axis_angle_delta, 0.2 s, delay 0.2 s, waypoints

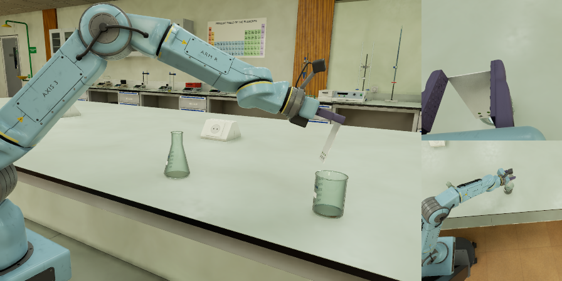R 520 -598 231, 39 -87 -31, -91 -42 3, 49. Camera -197 -723 322, 83 52 -21, 54 -84 2

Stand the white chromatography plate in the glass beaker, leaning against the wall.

position: 0.2 -0.6 -0.2; rotation: -0.87 -0.45 0.21 8.8; gripper: 4.4
